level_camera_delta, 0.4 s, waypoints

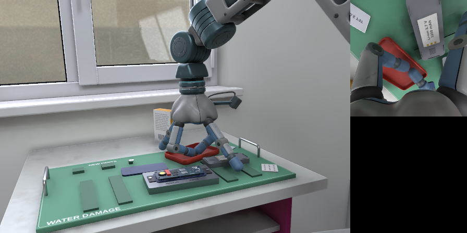R 40 239 642, 2 100 -4, -75 -1 -66, 4, tips 0 -11 128, 122 0 140, 0 12 128, -122 0 140. Camera 246, -1 20 98, 100 3 0

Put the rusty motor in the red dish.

R501507501501500500498t500501499i500500500m500499499r500500500
